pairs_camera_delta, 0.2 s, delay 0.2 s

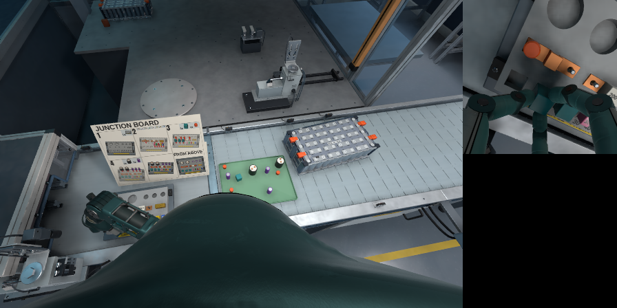R -441 273 758, 0 50 87, 99 -14 8, 21, tips 0 -16 151, 18 10 152, -17 10 152. Base. Camera 855, 0 -50 -87

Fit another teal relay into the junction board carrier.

position x=+0 y=+1 z=+2 grip=-16 thumb thumb_x=+0 thumb_y=+11 thumb_z=-7 index index_x=-23 index_y=-9 index_z=-13 middle middle_x=+22 middle_y=-10 middle_z=-13 | base forward=+0 left=+0 turn_left=+0.0
